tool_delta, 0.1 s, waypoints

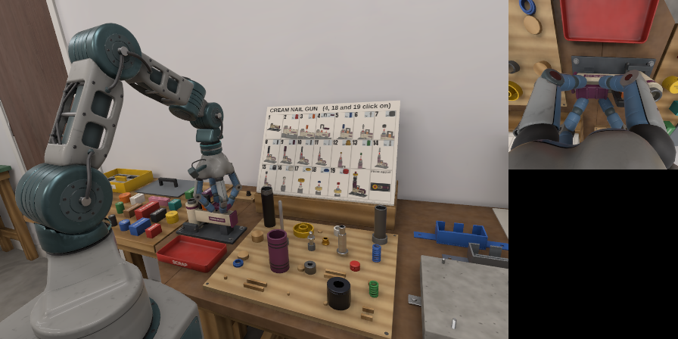R -139 359 789, 0 100 0, -35 0 94, 38, tips 0 -29 156, 27 0 157, 0 28 156, -26 0 156. Base. Camera 446, -3 31 95, 99 11 0

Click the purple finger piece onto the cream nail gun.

R500500509500500500484t500511496i479500490m500481491r520500490 B500500500
